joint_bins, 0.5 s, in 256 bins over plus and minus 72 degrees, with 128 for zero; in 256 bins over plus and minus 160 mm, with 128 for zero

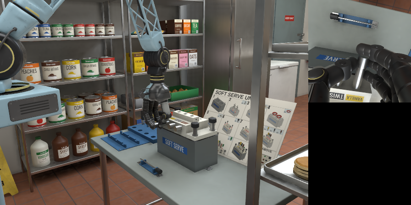R joints 26 38 13 121 -20 24 -83, 583 -134 174, -1 1 -100, 6 100 1, 15, tips 0 -15 174, 30 2 173, 0 24 179, -30 17 178. Torso joints 615. Base. Camera -203 -892 527, 69 68 -23, 70 -72 -3

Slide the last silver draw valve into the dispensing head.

128 129 129 125 128 130 128 0 128 128 128 128 128 128 128 128 128 128 128 128 128 128 128 128
